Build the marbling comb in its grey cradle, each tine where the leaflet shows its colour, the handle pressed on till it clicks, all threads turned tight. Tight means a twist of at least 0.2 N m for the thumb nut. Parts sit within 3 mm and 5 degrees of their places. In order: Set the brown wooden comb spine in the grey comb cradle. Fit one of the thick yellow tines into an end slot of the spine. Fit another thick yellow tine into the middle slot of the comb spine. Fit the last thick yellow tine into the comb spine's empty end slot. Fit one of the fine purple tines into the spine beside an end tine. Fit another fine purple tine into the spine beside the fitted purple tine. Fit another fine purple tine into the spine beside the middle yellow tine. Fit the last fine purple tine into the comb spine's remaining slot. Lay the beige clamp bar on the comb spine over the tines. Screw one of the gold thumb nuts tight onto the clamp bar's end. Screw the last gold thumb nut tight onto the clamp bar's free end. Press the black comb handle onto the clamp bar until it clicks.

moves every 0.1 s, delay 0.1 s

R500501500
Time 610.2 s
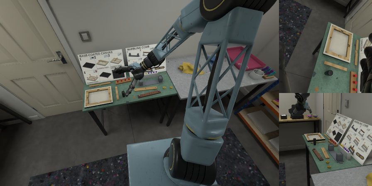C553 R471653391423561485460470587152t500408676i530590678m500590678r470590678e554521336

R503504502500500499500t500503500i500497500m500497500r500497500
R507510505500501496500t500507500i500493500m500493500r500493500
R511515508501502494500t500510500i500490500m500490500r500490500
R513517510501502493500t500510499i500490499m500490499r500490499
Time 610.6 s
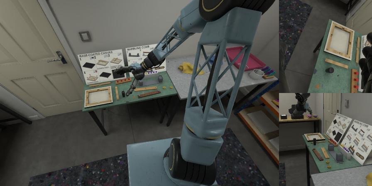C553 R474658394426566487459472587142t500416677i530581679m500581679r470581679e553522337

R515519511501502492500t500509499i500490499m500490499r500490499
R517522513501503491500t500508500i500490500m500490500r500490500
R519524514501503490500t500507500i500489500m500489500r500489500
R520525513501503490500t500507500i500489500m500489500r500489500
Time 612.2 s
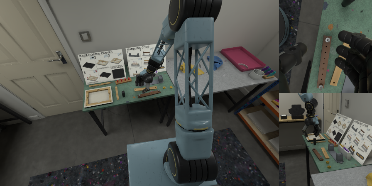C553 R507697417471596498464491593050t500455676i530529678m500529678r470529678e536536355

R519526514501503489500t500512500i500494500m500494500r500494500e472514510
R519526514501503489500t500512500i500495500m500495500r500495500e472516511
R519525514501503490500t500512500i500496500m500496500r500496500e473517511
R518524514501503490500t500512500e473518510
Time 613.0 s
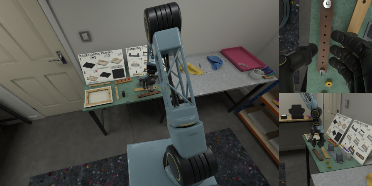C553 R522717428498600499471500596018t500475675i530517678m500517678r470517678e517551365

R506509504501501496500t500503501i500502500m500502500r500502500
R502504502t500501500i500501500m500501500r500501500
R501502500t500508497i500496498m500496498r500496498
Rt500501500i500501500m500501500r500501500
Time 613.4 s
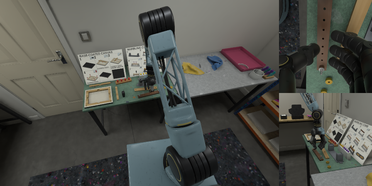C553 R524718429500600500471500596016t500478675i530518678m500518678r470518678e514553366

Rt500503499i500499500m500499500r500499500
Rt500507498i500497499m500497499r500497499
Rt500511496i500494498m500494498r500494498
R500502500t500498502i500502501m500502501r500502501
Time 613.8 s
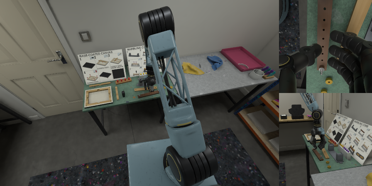C553 R524718429500600500471500596006t500485673i530514676m500514676r470514676e514553366

hold
Rt500493503
hold
hold
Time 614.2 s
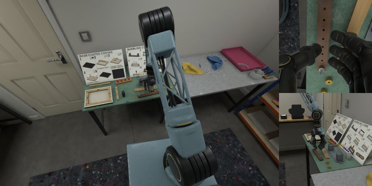C553 R524718429500600500471500596015t500480676i530518678m500518678r470518678e514553366

R501508499
R502515499
R502521499
R501522499
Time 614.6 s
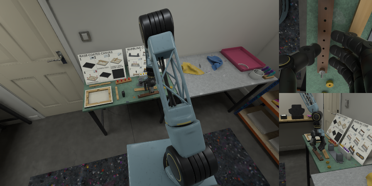C553 R524725429500600500471500596015t500479676i530518678m500518678r470518678e515557368

R500520498
R500515499500501500500
R501510500
R501507500500500500500
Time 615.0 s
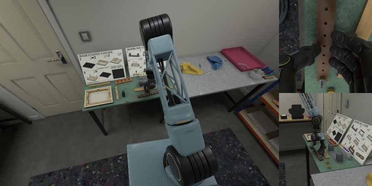C553 R524730428500600500472500596015t500479676i530518678m500518678r470518678e515561371

hold
R500503500
Rt500501500i500498500m500498500r500498500
Rt500505500i500495500m500495500r500495500
hold
Ri500494500m500494500r500494500
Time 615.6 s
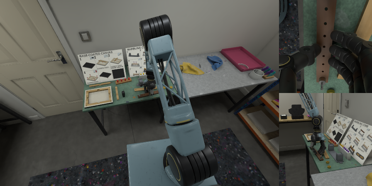C553 R524730429500600500472500596010t500482676i530516679m500516679r470516679e515561372

Rt500505500i500494499m500494499r500494499
Rt500501500i500493499m500493499r500493499
Rt500500499i500493499m500493499r500493499
Rt500504499i500497499m500498499r500498499
Rt500510497i500496498m500496498r500496498
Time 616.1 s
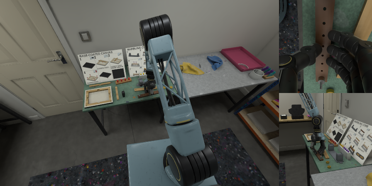C553 R524730429500600500472500596008t500480676i530512679m500512679r470512679e515561372

Rt500516494i500494497m500494497r500494497
Rt500517493i500492496m500492496r500492496
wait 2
R500503499r500491497
R500501499
R500496499
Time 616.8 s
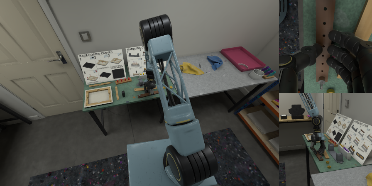C553 R524730428500600500472500596008t500482676i530514678m500514678r470514678e515561371

R500490499
R501485500
R501483500
R500484500
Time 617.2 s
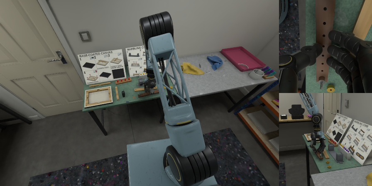C553 R525724428500600500472500596008t500482676i530514678m500514678r470514679e515557369

R499488500
R499495500
R500499501
hold
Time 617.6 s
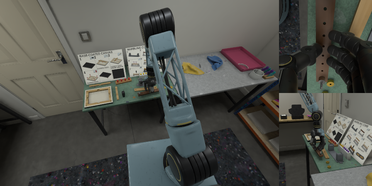C553 R524721428500600500472500596008t500482676i530514678m500514678r470514679e515555367

hold
R501494507500501500500
R503486515
R505479523500502500500
R507477530
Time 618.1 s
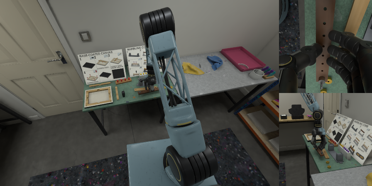C553 R525716432500600500473500596008t500482676i530514678m500514678r470514679e515554366

R507481537500502500500e498505503
R508487541500502499500e498512508
R508494541500503499500e501517512
R509498539e504519514
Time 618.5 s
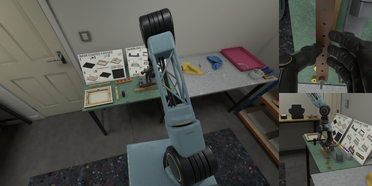C553 R528709448501600500476501597008t500482676i530514678m500514678r470514679e516558370

R507501531500502500500
R504501522
R502501511
hold
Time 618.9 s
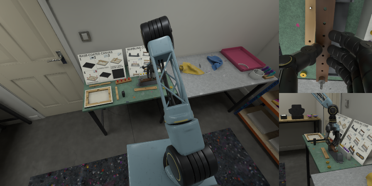C553 R531709460501600499478502598008t500482676i530514678m500514678r470514679e517565374

hold
R500501499501500500500
hold
hold
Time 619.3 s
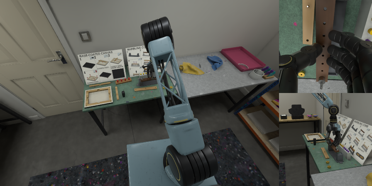C553 R531709460501600500478501598008t500482676i530514678m500514678r470514679e517565374

R499501504
R498503508
R497505511
R497507512
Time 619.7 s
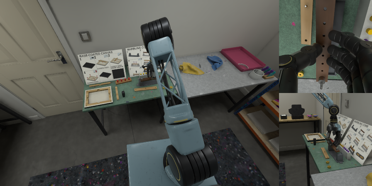C553 R530709463501600500478501598008t500482676i530514678m500514678r470514679e517567375

R498507511501500501500
R499507507
R500506503
R499506501
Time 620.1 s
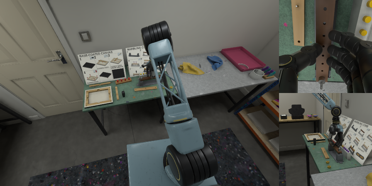C553 R529712466500600500478500598008t500482676i530514678m500514678r470514679e517570377

R500506500
R501506500
R501505500
R500505500
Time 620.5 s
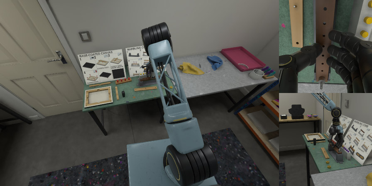C553 R529714466500600500478500598008t500482676i530514678m500514678r470514679e517572378

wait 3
Rt500514494i500493497m500493497r500493497
Rt500506496i500499498m500499498r500499498
Rt500497499i500506499m500506499r500506499
Rt500493500i500508500m500508500r500509500
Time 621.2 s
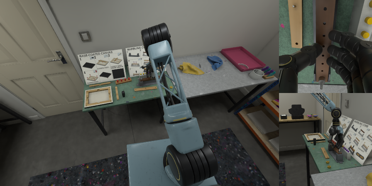C553 R529715466500600500478500598009t500482676i530515678m500515678r470514678e517572378

Rt500492501i500509501m500509501r500509501
Ri500505501m500505501r500505501
Rr500502500
Rt500499500
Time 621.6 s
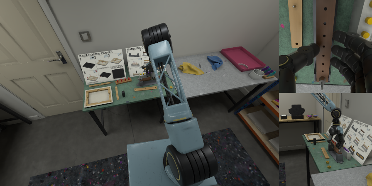C553 R529715466500600500478500598024t500475676i530523678m500523678r470523678e517572378

R500498500
R500493500
R500488500
R500484500
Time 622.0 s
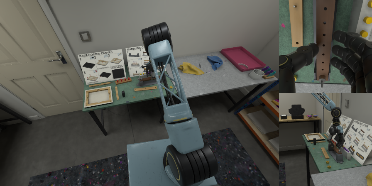C553 R529712466500600501478499598024t500475676i530523678m500523678r470523678e518570377

R500485500
R500488500
R500493500
hold
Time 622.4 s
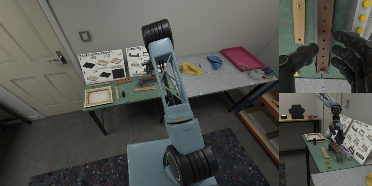C553 R530706467500600501478499598024t500475676i530523678m500523678r470523678e518567376

hold
R500501500
hold
Rt500497501i500505501m500503501r500505502
Rt500481506i500521504m500519505r500523504
Rt500456506i500558503m500543505r500557503
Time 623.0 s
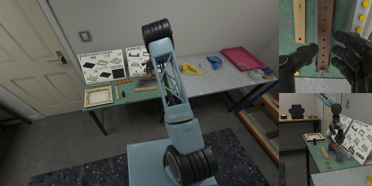C553 R530706467500600500478500598032t500471677i530529680m500527680r470529680e518567375

Rt500440500i500581488m500553501r500580488
Rt500447495i500571480m500549495r500570480
Rt500467493m500531494r500541481
Ri500519488r500518489
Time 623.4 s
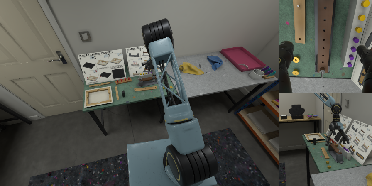C553 R529706467500600501478500598149t500413679i530611667m500585680r470611667e518567375

Ri500512491m500505498r500512491
Ri500509493r500509493
R499501500500496500500t500502499i500507495m500497499r500507494
R497502502500489500500t500506500m500493500
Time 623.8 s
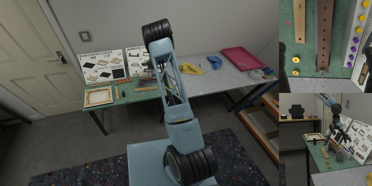C553 R529706467500600501474500597152t500410676i530624657m500588678r470623658e518567376

R495502503499480501500t500509500m500491500
R493503504499473502500t500510500m500490500r500501499e509503504
R492502506499469502500t500509499m500490499e510504504
R491502506499468502500t500508499m500490499
